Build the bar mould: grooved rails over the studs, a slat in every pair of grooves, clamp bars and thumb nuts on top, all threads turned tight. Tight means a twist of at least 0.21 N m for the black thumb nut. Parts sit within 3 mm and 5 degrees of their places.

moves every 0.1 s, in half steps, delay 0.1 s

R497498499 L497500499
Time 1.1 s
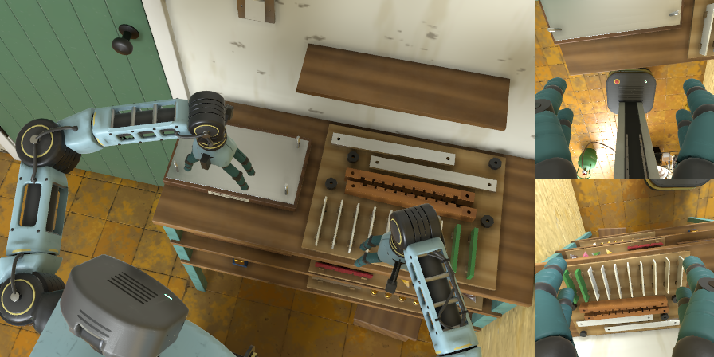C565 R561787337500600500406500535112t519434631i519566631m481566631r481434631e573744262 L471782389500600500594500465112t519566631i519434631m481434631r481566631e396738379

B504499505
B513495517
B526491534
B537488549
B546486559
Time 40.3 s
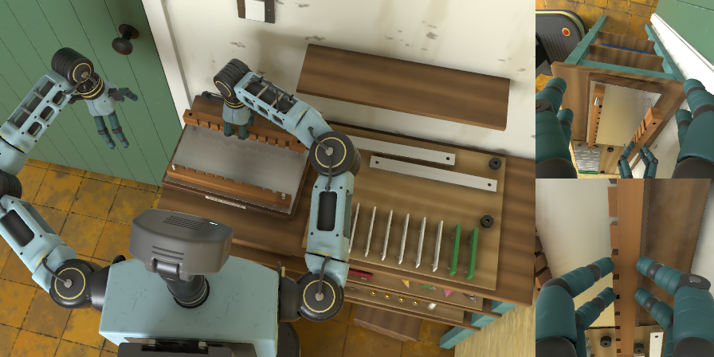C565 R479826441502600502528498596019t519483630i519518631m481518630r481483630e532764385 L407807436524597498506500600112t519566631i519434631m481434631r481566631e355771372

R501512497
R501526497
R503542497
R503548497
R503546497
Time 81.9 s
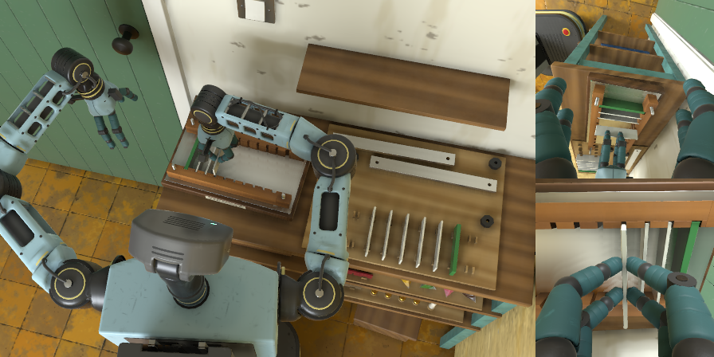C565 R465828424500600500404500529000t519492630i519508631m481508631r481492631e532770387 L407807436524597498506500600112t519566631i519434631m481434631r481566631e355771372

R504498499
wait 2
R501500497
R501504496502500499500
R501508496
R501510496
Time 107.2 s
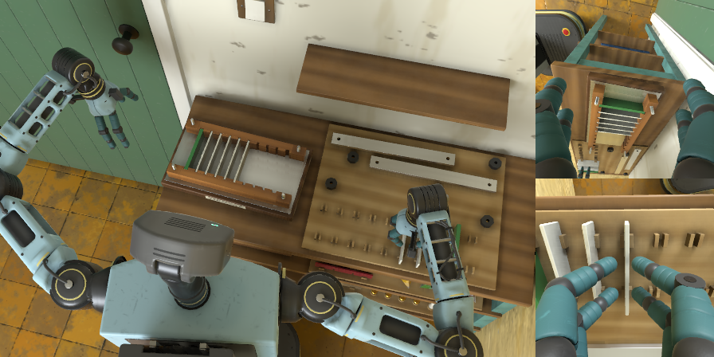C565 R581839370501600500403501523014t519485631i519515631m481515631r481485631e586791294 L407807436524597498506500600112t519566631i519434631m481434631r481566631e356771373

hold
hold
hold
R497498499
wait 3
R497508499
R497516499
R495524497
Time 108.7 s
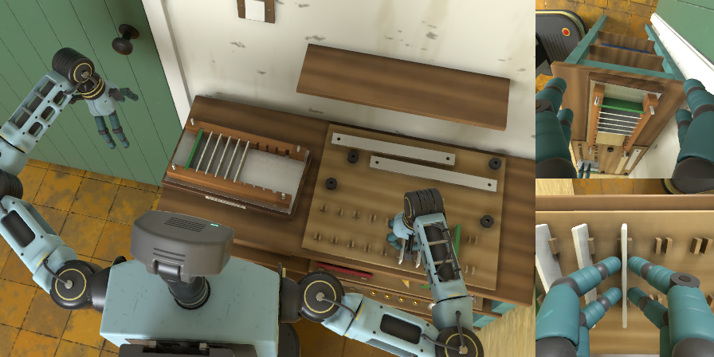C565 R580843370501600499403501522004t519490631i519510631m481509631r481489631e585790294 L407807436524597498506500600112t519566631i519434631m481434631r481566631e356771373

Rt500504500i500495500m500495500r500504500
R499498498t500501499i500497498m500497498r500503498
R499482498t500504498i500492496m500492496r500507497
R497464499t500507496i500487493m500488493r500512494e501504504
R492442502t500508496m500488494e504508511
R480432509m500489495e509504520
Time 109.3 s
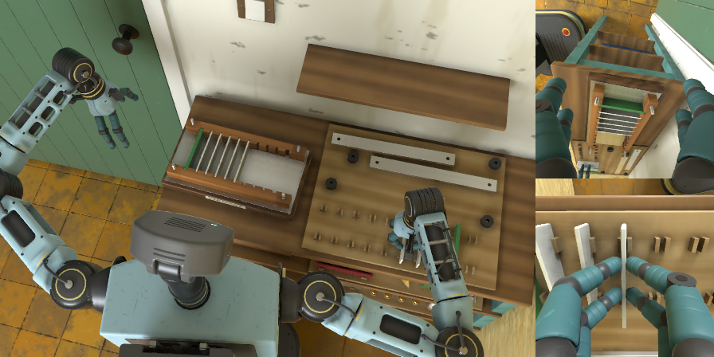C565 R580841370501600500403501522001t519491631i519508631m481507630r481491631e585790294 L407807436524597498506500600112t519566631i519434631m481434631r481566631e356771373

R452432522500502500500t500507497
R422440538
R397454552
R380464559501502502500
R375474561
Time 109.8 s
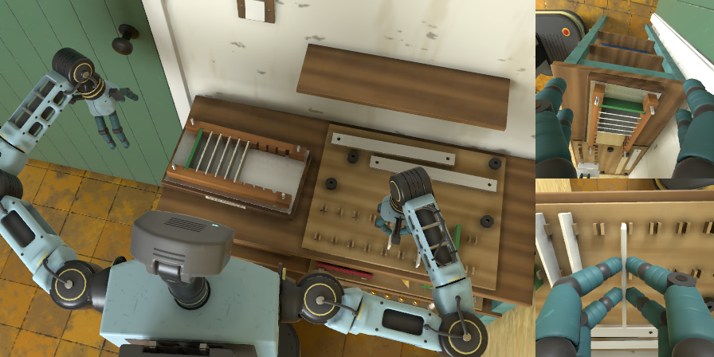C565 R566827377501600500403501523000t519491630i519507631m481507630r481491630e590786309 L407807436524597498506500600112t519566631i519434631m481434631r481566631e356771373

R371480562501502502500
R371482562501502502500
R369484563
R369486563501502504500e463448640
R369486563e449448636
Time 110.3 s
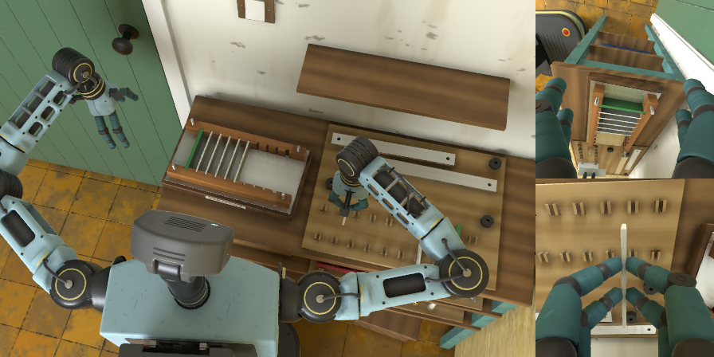C565 R539823391502600499403502525000t519491630i519507631m481507630r481491630e588775338 L407807436524597498506500600112t519566631i519434631m481434631r481566631e356771372

R371488562503502501500e436450630
R371488562503502501500e426458622
R369490563e415466615
R369492563501504504500e403472609
R369496563e397480598
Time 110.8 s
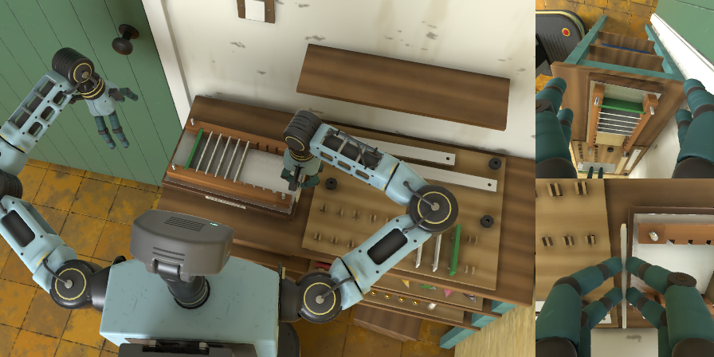C565 R511820405502600499404502526000t519491630i519507631m481507630r481491630e572766365 L407807436524597498506500600112t519566631i519434631m481434631r481566631e356771372

R373504562e393488587
R387518555
R407532544503502503500
R440542530
R467542515
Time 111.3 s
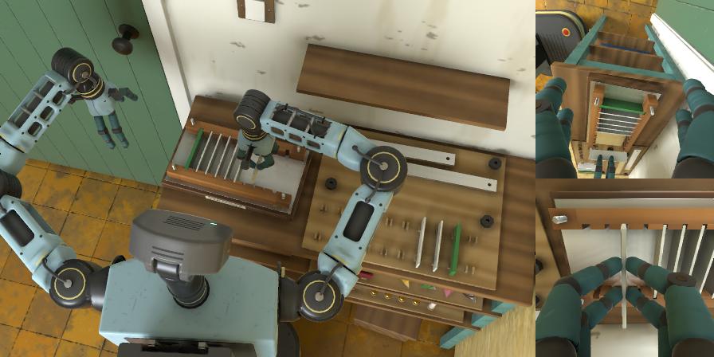C565 R488822416501600499404501528000t519491630i519507631m481507630r481491630e554765378 L407807436524597498506500600112t519566631i519434631m481434631r481566631e355771372

R489530506
R498516501503500501500
hold
hold
hold
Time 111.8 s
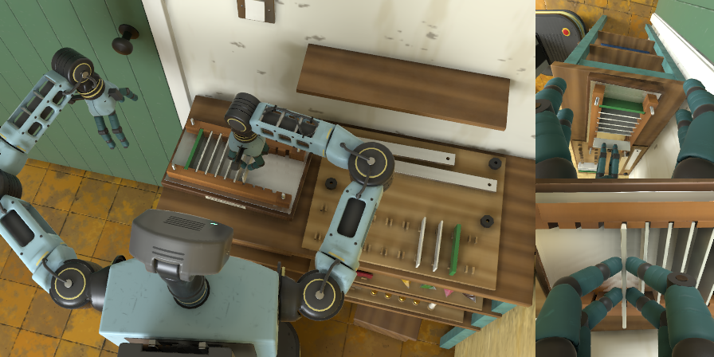C565 R484828419500600500404500528000t519491630i519507631m481507630r481491630e551768381 L407807436524597498506500600112t519566631i519434631m481434631r481566631e355771372

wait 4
R501502497
R501506497502500499500
R501510496
R501512496
R501512497
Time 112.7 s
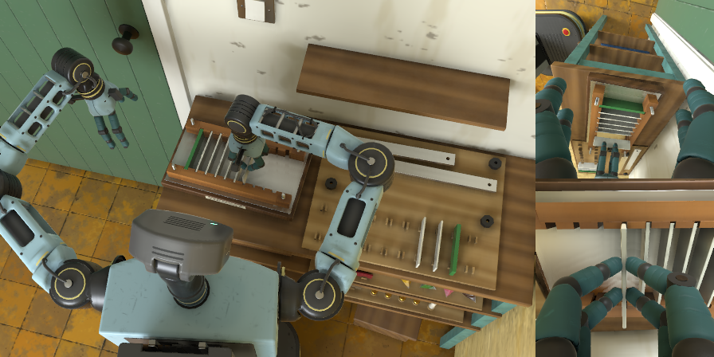C565 R484829419500600501404500528000t519491630i519507631m481507630r481491630e551768381 L407807436524597498506500600112t519566631i519434631m481434631r481566631e355771372

R501512497500498500500
R501508497
R501506497
hold
hold
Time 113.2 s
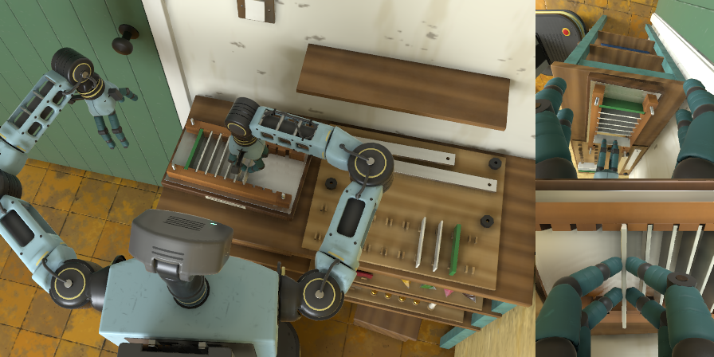C565 R484832418500600501404500528000t519491630i519507631m481507630r481491630e551769381 L407807436524597498506500600112t519566631i519434631m481434631r481566631e355771372

hold
R501510497
R501522497
R501532497
R501532497t500505498i500491496m500492497r500509496
R501524497t500502499i500497499m500497499r500503499e493506504
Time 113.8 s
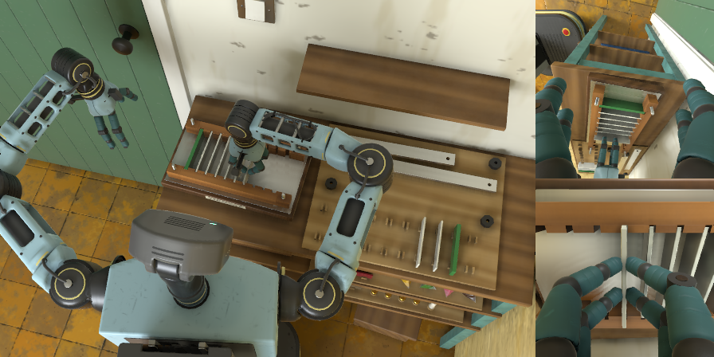C565 R484835419501600500404500528000t519491630i519507631m481507630r481491630e550771382 L407807436524597498506500600112t519566631i519434631m481434631r481566631e355771372

Rt500499500i500501500m500501500r500499500
R502504499t500497500i500503500m500503500r500497500
R502498499t500497500i500503500m500503500r500497500
R502484499
R503466497t500498500i500504500m500504500r500498500
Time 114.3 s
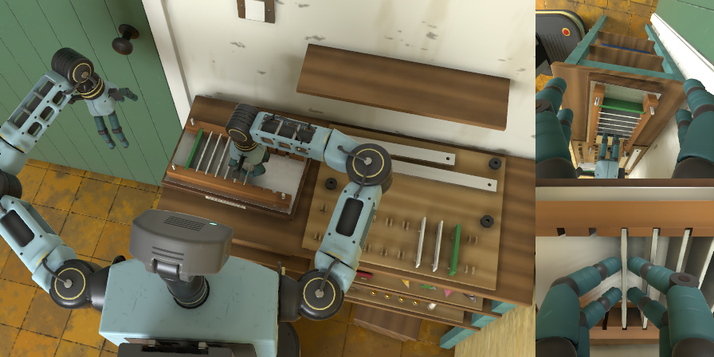C565 R484838419501600501404500528007t519488630i519511631m481511631r481488631e550771382 L407807436524597498506500600112t519566631i519434631m481434631r481566631e355771372

R514448491t500498500r500498500
R528438483i500503500m500503500
R559444468t500498501
R589456457r500499500e578484448
R613472447m500501500e595492430
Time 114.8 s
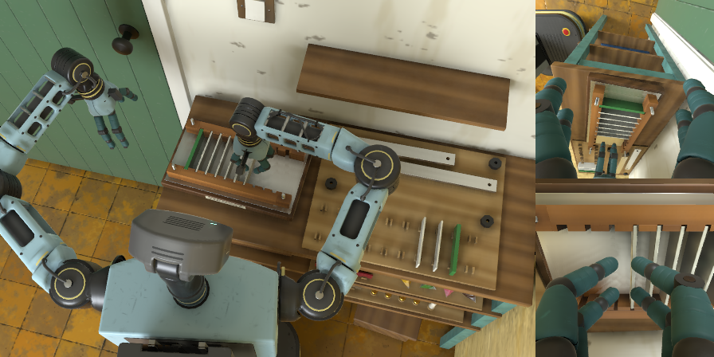C565 R488828416500600501404500528013t519486631i519514631m481514631r481486631e555768378 L407807436524597498506500600112t519566631i519434631m481434631r481566631e355771372

R624484441497498499500
R627494438
R627500436
R627502436497498499500
R627504436
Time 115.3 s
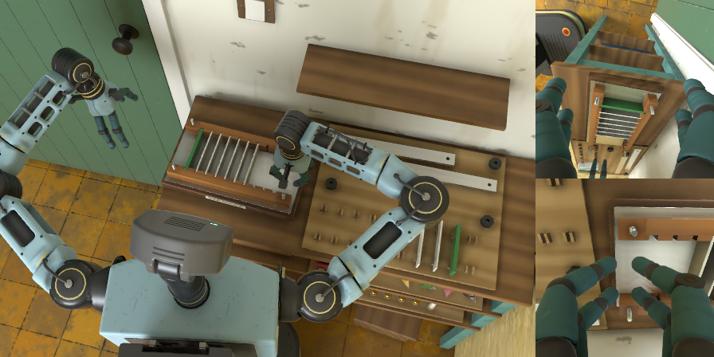C565 R514824405500600501404500527014t519485631i519515631m481515631r481485631e576769360 L407807436524597498506500600112t519566631i519434631m481434631r481566631e356771372

R627504438
R627504438
R625504439497498497500
R625506439
R625506437
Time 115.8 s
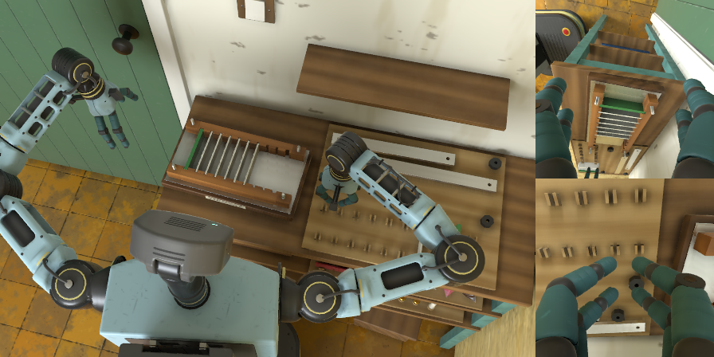C565 R543825391500600501403499525014t519485631i519515631m481515631r481485631e591780327 L407807436524597498506500600112t519566631i519434631m481434631r481566631e356771372

R627508436499498498500e498546381
R627508436e489544388
R627510438e482544405
R625516439497498497500e479536414
R622522440e477528428
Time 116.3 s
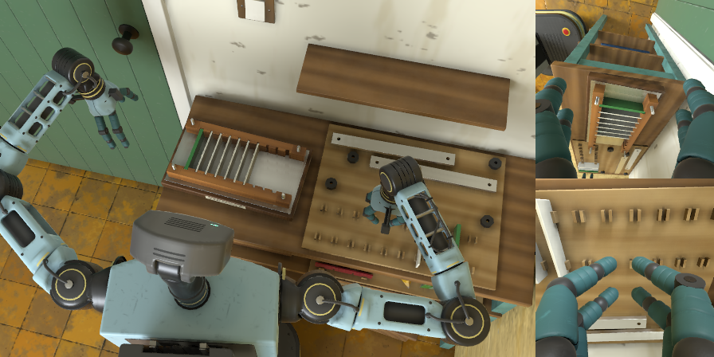C565 R571827378499600501403499524014t519485631i519515631m481515631r481485631e589789303 L407807436524597498506500600112t519566631i519434631m481434631r481566631e356771372

R606534445e477520436
R587544455e480514452
R555550470e486510469
R532546483
R512530492
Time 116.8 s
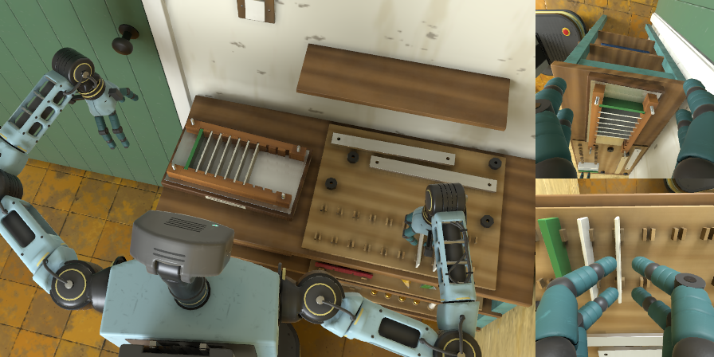C565 R589834369500600500403500523014t519485631i519515631m481515631r481485631e585792293 L407807436524597498506500600112t519566631i519434631m481434631r481566631e356771373

hold
hold
R499500498
hold
hold
R495506497
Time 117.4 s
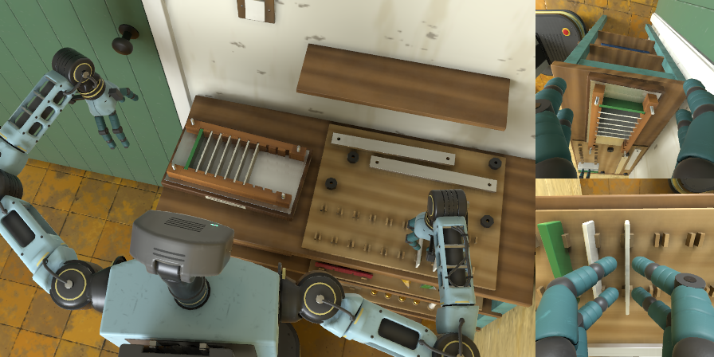C565 R591838368501600500403501523014t519485631i519515631m481515631r481485631e584792292 L407807436524597498506500600112t519566631i519434631m481434631r481566631e356771373

R492514496
R494524496
R497528497t500505500i500495500m500495500r500504500
R499522496
Rt500506500i500495500r500504500
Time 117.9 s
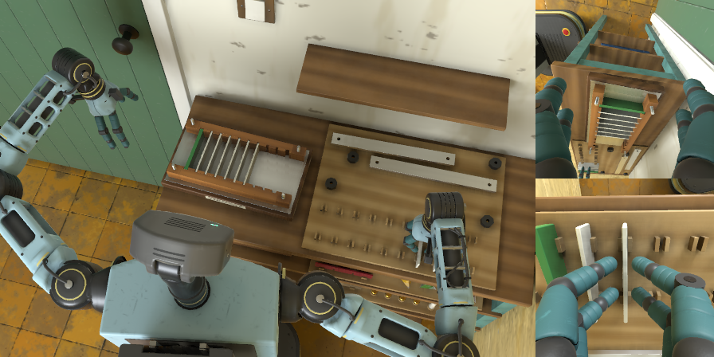C565 R590842368501600500403501523012t519486631i519514631m481514631r481486631e584792292 L407807436524597498506500600112t519566631i519434631m481434631r481566631e356771373

Rt500506500i500495500m500495500r500504500
R497500499t500506500i500495500m500495500r500504500
Rt500500499i500500499m500495500r500504500
R500498500t500503499i500498499m500498499r500501500
R499484498t500506498i500492497m500494497r500505498
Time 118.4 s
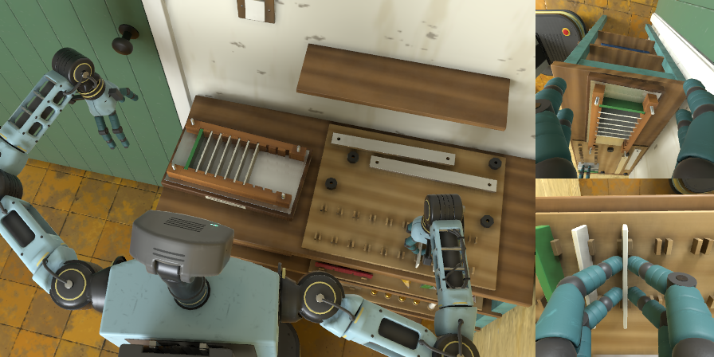C565 R590843367501600500403501523003t519491632i519510631m481509632r481491631e584792291 L407807436524597498506500600112t519566631i519434631m481434631r481566631e356771373

R499466498t500510496i500487495m500489495r500510495
R494446500t500511495i500485493m500486493r500513493e503506510
R485434505r500512494e507502517
R460434519
R433440532i500486494
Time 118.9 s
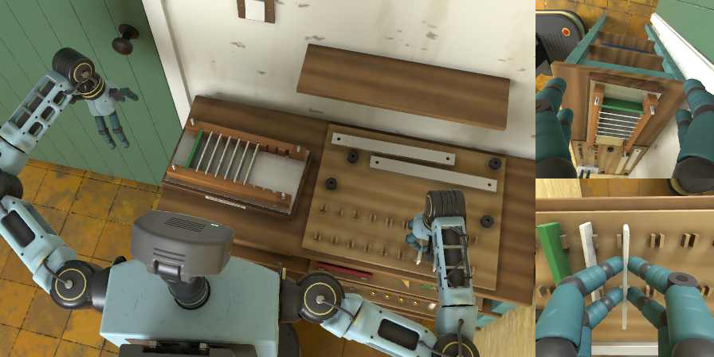C565 R589834368501600500403501523000t519493631i519509631m481508631r481492630e585792293 L407807436524597498506500600112t519566631i519434631m481434631r481566631e356771373

R405452545
R389464552501502502500
R379474556
R377480556
R378482558501502502500
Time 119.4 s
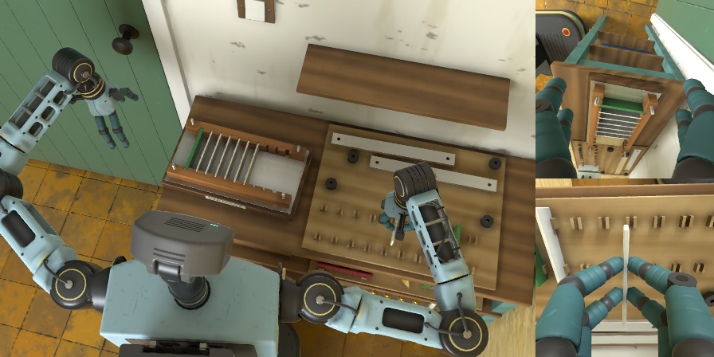C565 R570826377501600500403501524000t519493631i519509631m481508631r481492630e589787305 L407807436524597498506500600112t519566631i519434631m481434631r481566631e356771373

R378486558
R376486559501502502500
R375488557e483450625
R375488557501502504500e471446625
R377488556
